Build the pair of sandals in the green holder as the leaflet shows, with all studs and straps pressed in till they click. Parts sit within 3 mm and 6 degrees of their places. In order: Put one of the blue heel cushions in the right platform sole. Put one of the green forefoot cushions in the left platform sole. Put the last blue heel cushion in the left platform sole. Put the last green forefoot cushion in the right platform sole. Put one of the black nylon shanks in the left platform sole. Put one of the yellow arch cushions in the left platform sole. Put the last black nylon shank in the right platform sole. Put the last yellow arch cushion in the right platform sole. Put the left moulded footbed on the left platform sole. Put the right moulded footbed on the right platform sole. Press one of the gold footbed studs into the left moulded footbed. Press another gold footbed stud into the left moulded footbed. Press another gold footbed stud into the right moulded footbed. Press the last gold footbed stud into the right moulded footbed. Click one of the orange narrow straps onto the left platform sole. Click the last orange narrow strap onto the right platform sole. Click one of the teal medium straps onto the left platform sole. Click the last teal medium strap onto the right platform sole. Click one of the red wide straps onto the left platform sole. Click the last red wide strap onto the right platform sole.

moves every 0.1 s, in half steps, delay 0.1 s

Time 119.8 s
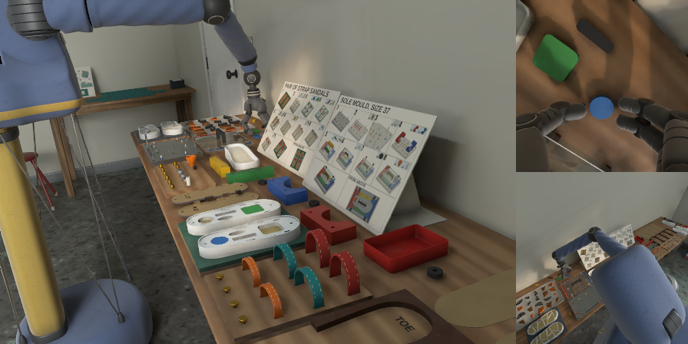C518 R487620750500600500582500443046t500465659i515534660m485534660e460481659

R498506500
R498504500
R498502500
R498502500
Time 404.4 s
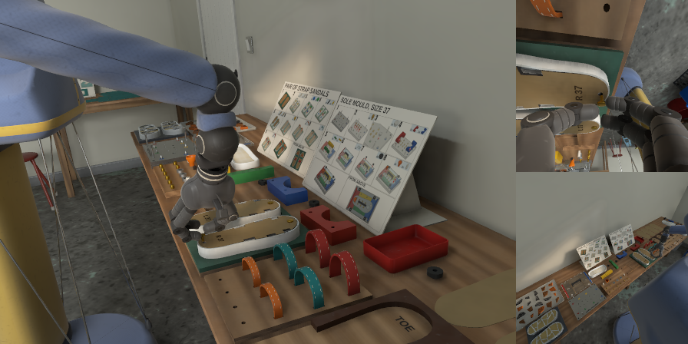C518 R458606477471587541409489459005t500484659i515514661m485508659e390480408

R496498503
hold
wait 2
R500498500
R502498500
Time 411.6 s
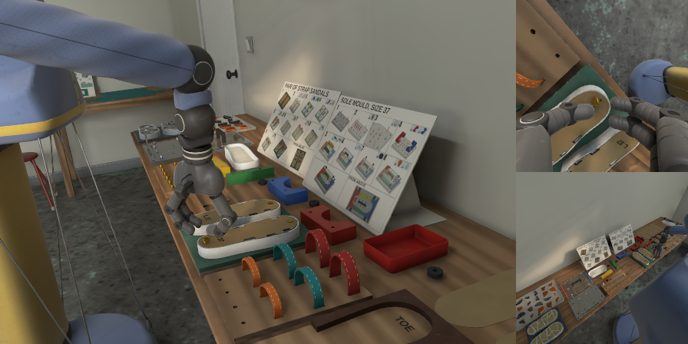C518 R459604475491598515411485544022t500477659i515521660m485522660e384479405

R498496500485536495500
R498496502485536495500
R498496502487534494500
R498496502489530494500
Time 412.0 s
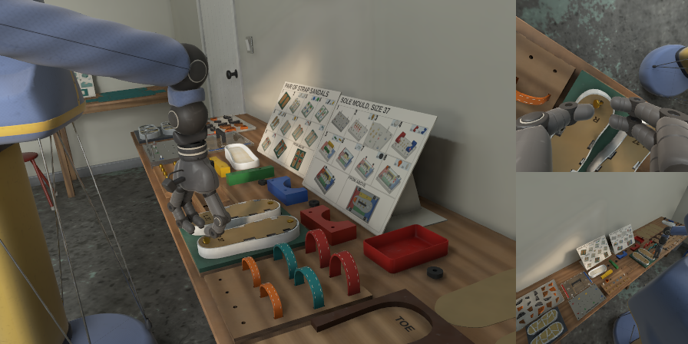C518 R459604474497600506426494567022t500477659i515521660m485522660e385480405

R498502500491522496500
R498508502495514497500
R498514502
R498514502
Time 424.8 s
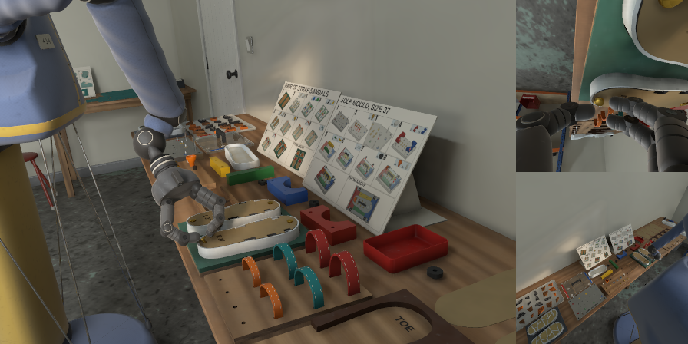C518 R461607473547572449581487557018t500478659i515520661m485518660e436470443

hold
hold
R496496503
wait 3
R496488503498496502500
R497482505498492509500
R497484505497486515500
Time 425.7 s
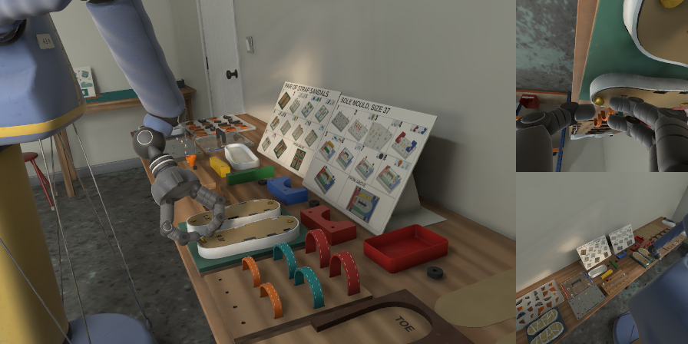C518 R461607473547572449581488558018t500479659i515519660m485520660e436470443

R499490504496480521500
R498492502495476525500
R496494503495474525500e443486447
R499496504497472525500e439498444
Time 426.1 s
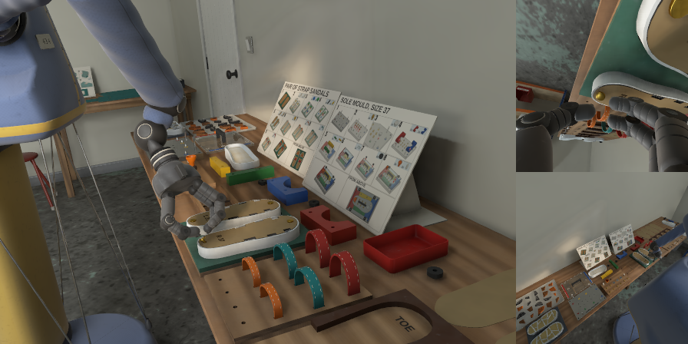C518 R460605474543577452573501568018t500479659i515519660m485520660e429466435

R499496506497472525500e429514438
R497496505498472525500
R497496505498470523500e431524444
R499494504498470523500e436530449
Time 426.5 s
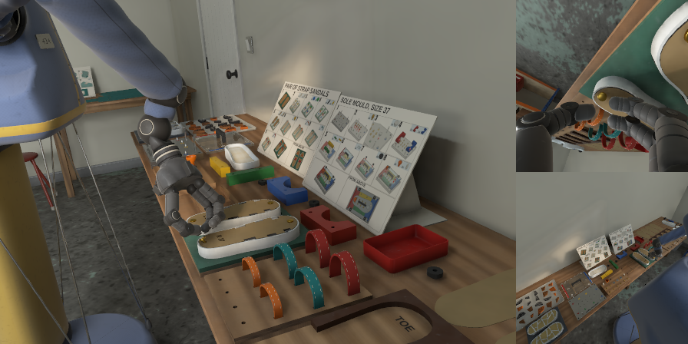C518 R460605475538583458556516581018t500479659i515519660m485520660e418467426

R496496503498470523500
R499494504500470522500
R499496506500468520500e451518466
R499496504500468520500e449526467
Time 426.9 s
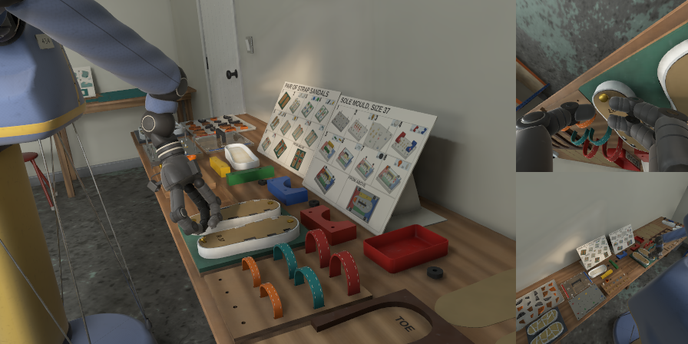C518 R460605475532588465533524591018t500479659i515519660m485520660e409470418

R496498503502468520500
R498496502501468518500
R499494504501468518500
R499496506501468518500
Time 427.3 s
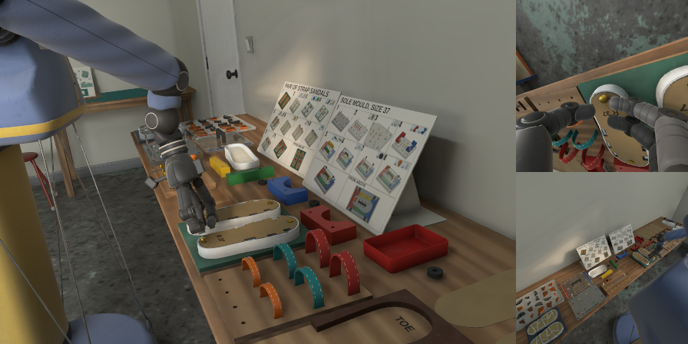C518 R460605476526592472507527596018t500479659i515519660m485520660e401472413

R499496504503466518500
R498498502503466518500
R498498502505466515500
R499496506505466515500e475514486
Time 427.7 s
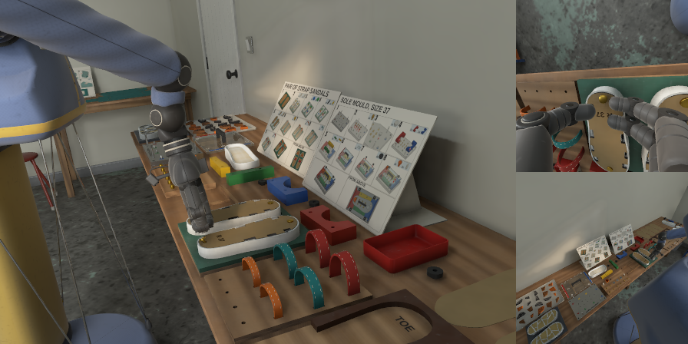C518 R460605476520596479479525595018t500479659i515519660m485520660e397472411

R497496505505466515500
R496498503505466515500
R498496502506466513500
R499496504506466513500
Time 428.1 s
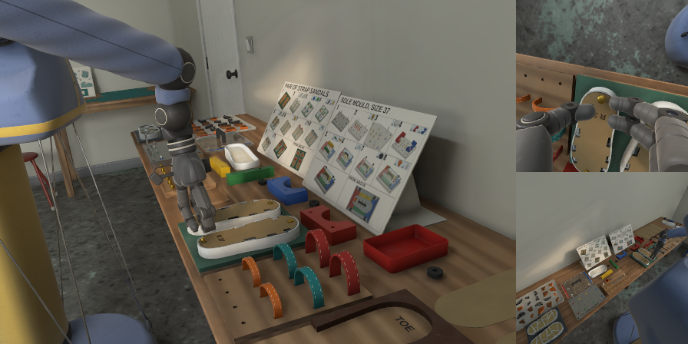C518 R460605477513598487454518587018t500479659i515519660m485520660e393474409

R499496504506466511500
R499496504508466511500
R499498504508466511500
R498498502508468509500
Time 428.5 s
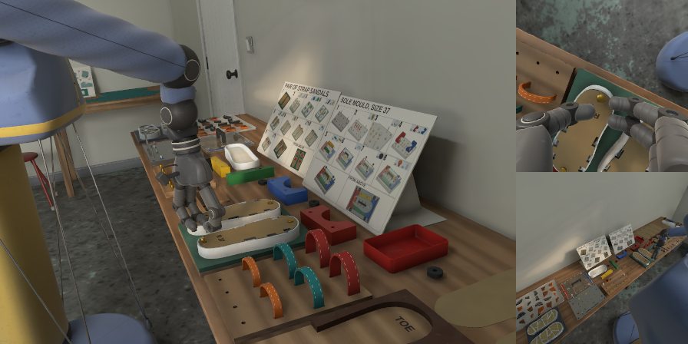C518 R460605478507600494432509573018t500479659i515519660m485520660e391474408

R499500504508472509500
R496506503507480505500
R497512505502490502500
R497516505
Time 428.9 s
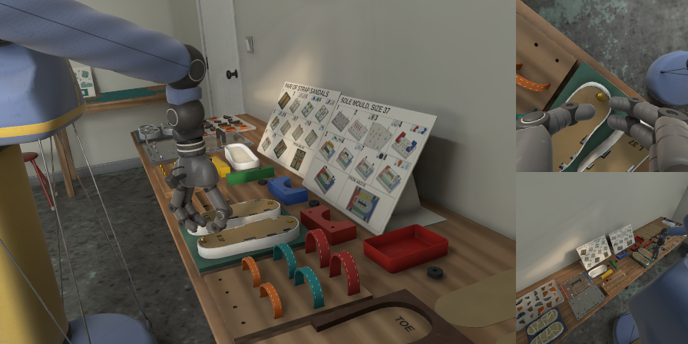C518 R460606478502600500418501557018t500479659i515519660m485520660e391474408

R499514504500500500500
R498508502
hold
hold
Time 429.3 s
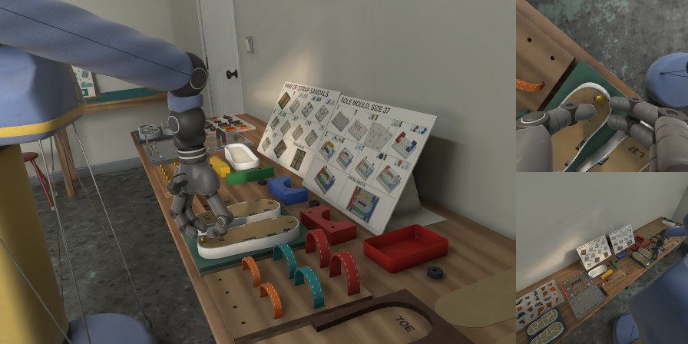C518 R460609479501600501417501556018t500479659i515519660m485520660e392476408

hold
R500496500
R504498497500500502500e507496505
R508500497
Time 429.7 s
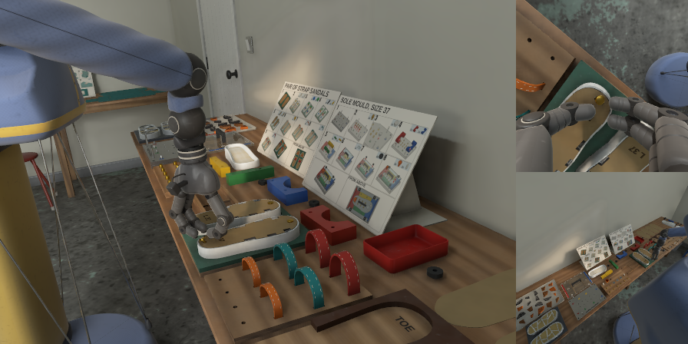C518 R460609478501600501417501556018t500479659i515519660m485520660e392476408

R509498496
R506498497498500500500
R502498500
R502494500
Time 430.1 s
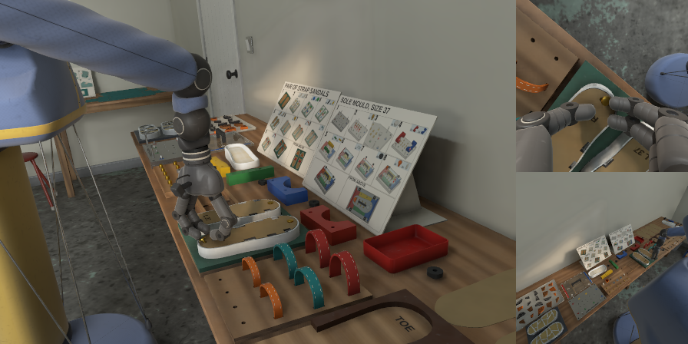C518 R462610477500600500417500556019t500479659i515520660m485520660e393475409

hold
R500494500
R500494500
R502492500
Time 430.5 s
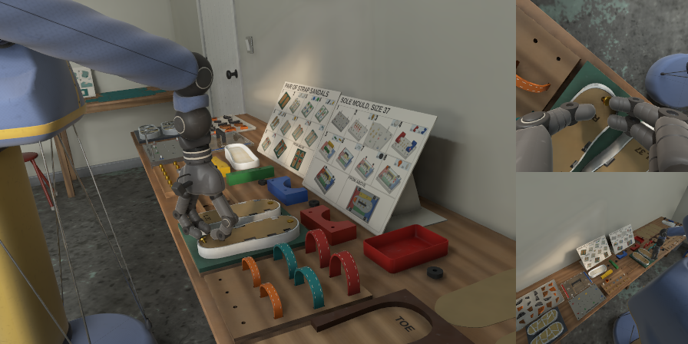C518 R462609477500600500417500556019t500479659i515520660m485520660e394475409

R502492500
hold
R500494500
R502494500
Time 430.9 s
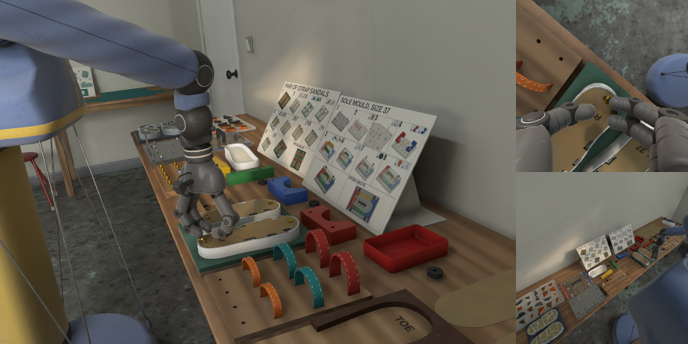C518 R463608477500600500417500556019t500479659i515520660m485520660e394474409

hold
R500496500
R500496500
hold
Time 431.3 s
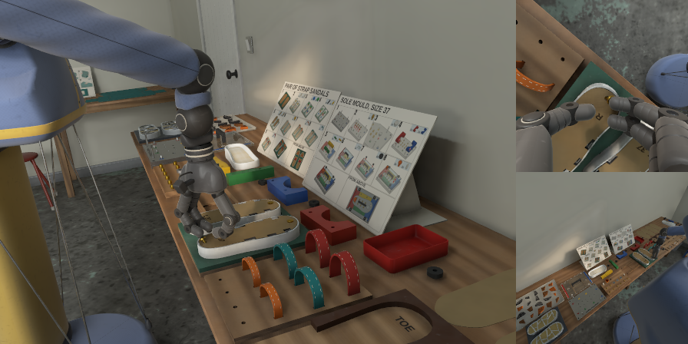C518 R463608476500600500417500556019t500479659i515520660m485520660e394474409

R500498502
hold
hold
hold
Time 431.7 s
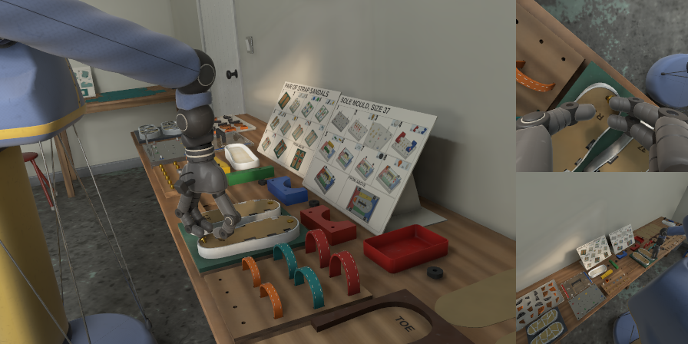C518 R464608476500600500417500556019t500479659i515520660m485520660e394474409

hold
hold
R498498500
Ri500500501
R498500502
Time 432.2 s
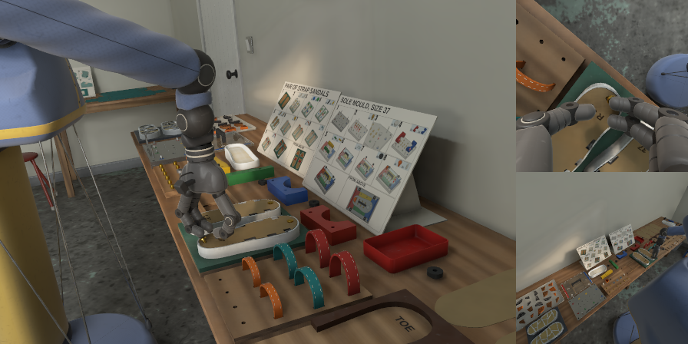C518 R464608476500600500417500556019t500479659i515520660m485520660e394474409

hold
R500498500i500500501
hold
R500498500
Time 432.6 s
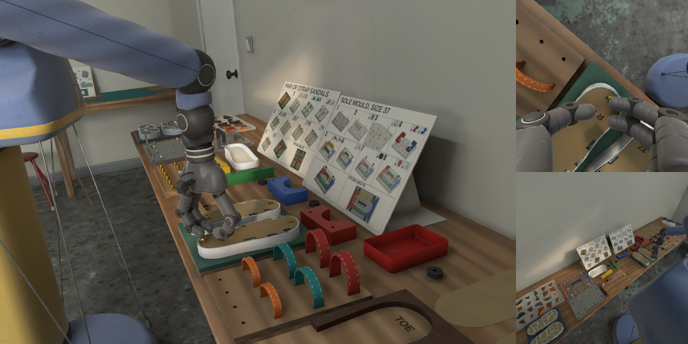C518 R464608476500600500417500556018t500479658i515519660m485520660e394474409

R500498500
R500498500
R500498500i500501502
R500498500
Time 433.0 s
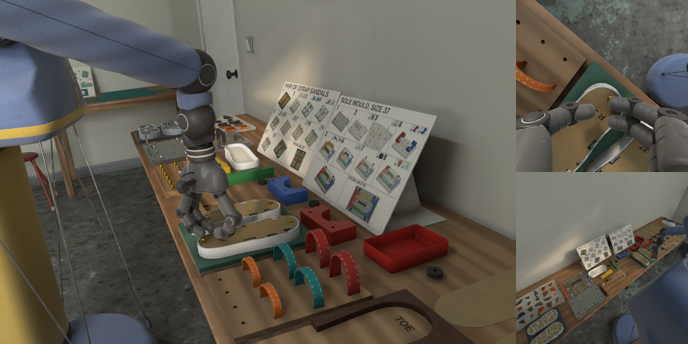C518 R464608476500600500417500556018t500479658i515519660m485520660e394474409

R500498500
R500498500
R500498500
hold
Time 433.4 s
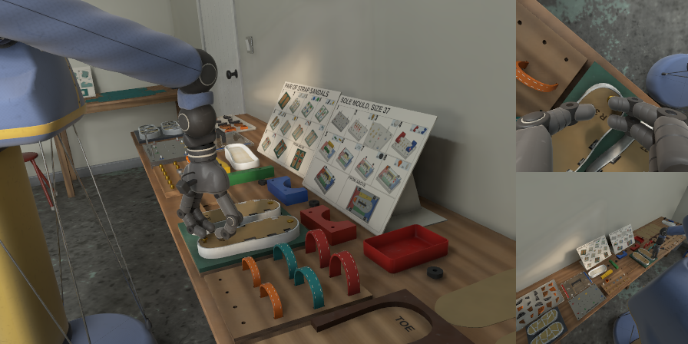C518 R465608475500600500417500556018t500479658i515519660m485520660e394474409

R498498502i500502501
hold
hold
hold
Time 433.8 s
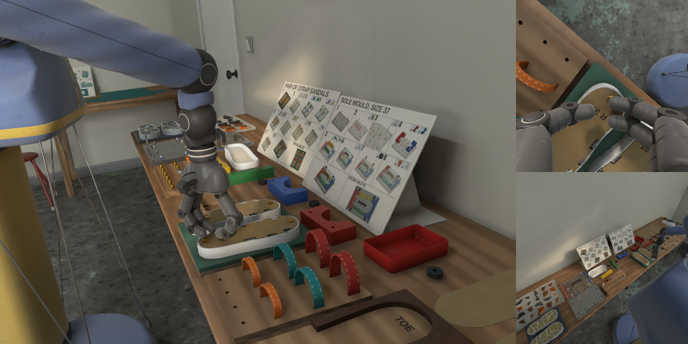C518 R465608475500600500417500556018t500479658i515519660m485520660e394474409

hold
R500498500
hold
R500498500
hold
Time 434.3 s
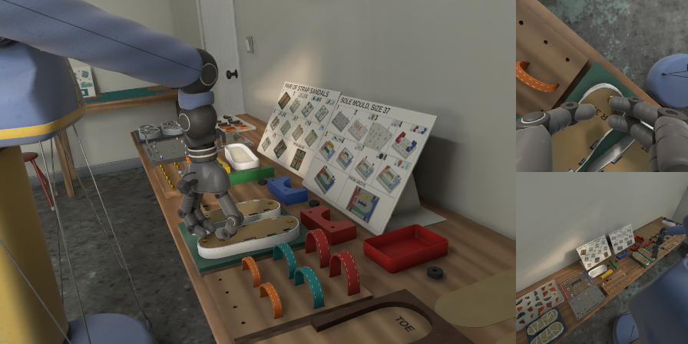C518 R465608475500600500417500556019t500479658i515520660m485520660e394474409

R500500498i500501500
hold
R500498498
hold
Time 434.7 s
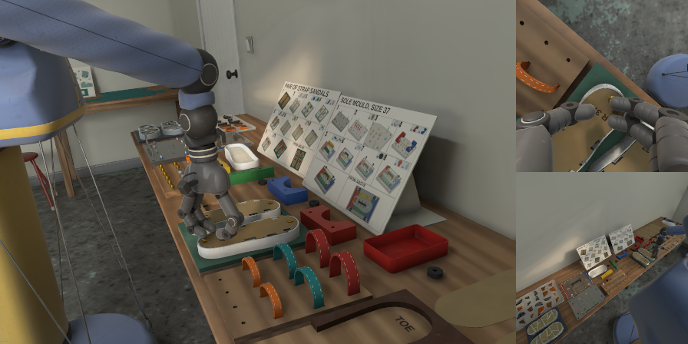C518 R465608474500600500417500556019t500479658i515520660m485520660e394474409

hold
R498498502i500500501
hold
R497498505i500499501
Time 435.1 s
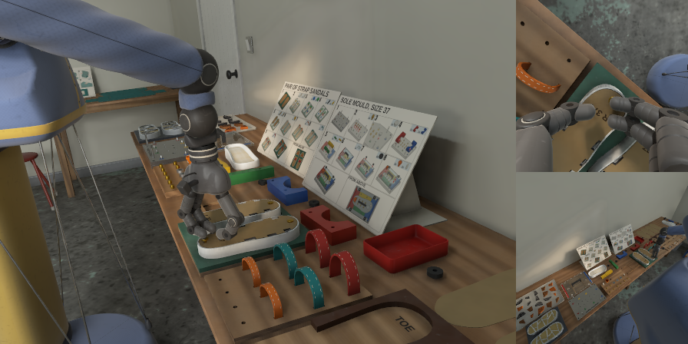C518 R466608474500600500417500556019t500479658i515521660m485520660e394474409

hold
R497498505
hold
hold
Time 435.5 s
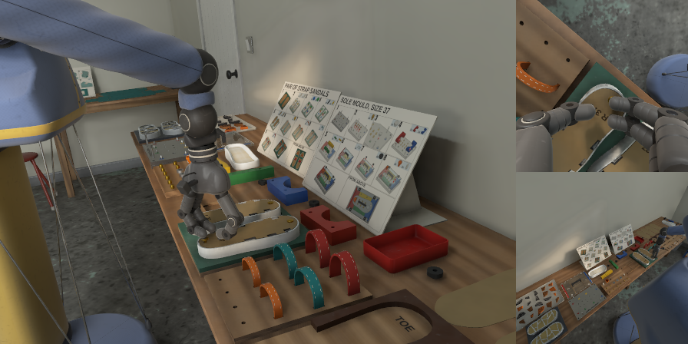C518 R465608475500600500417500556018t500479659i515519660m485520660e394474409

hold
R499500504
hold
R498498502
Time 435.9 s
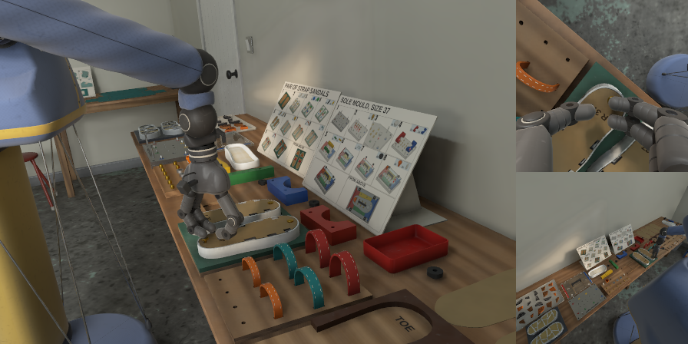C518 R465608475500600500417500556018t500479659i515519660m485520660e394474409

hold
Ri500502501
hold
hold
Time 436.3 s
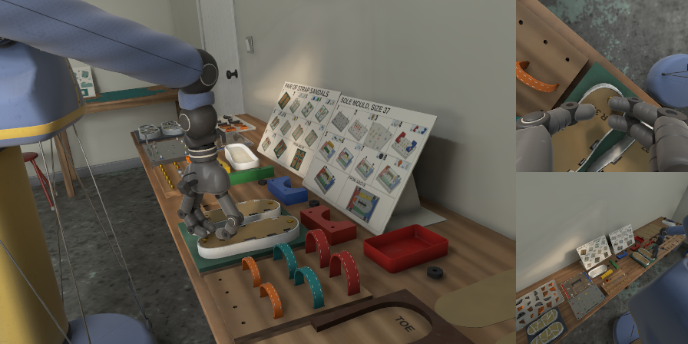C518 R465608475500600500417500556018t500479659i515519660m485520660e394474409

hold
hold
hold
R496498501i500502502
hold
